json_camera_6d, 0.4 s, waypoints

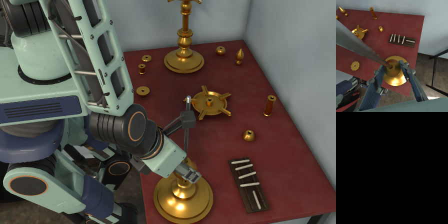R 35 122 733, 39 38 84, 64 55 -54, 51. Base. Camera 1466, 0 -70 -71
{"arm": {"position": [0.035, 0.122, 0.733], "rotation": [0.663, -0.748, 0.027, 0.638, 0.546, -0.543], "gripper": 0.051}, "base": [0.000, 0.000, 0.000]}

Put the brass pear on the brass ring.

{"arm": {"position": [0.035, 0.147, 0.756], "rotation": [0.664, -0.747, 0.028, 0.637, 0.545, -0.545], "gripper": 0.072}, "base": [0.000, 0.000, 0.000]}
